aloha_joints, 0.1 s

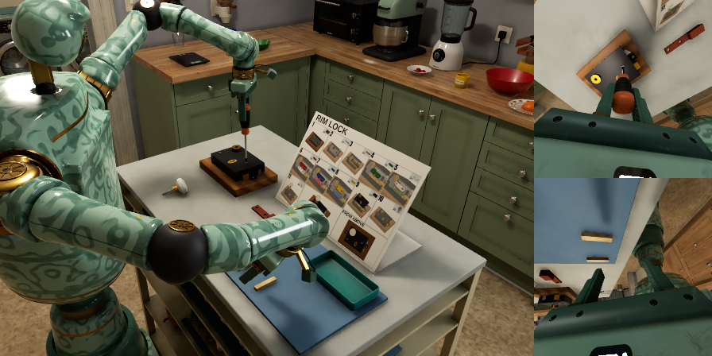R joints 91 30 -105 72 -83 99 -141, 460 -140 99, -47 34 -82, -58 -82 -1, 70. L joints -31 130 23 95 146 -83 23, 463 401 240, 0 -1 -100, -34 -94 1, 28. Torso joints 387. Base. Camera 421 -904 797, 7 85 -52, 100 -8 0
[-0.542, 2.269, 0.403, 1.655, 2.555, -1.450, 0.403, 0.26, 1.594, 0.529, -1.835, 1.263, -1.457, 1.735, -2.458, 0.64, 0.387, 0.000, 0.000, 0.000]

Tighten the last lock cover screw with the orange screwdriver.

[-0.541, 2.291, 0.387, 1.649, 2.575, -1.449, 0.884, 0.00, 1.594, 0.529, -1.835, 1.264, -1.457, 1.734, -2.457, 0.64, 0.387, 0.000, 0.000, 0.000]
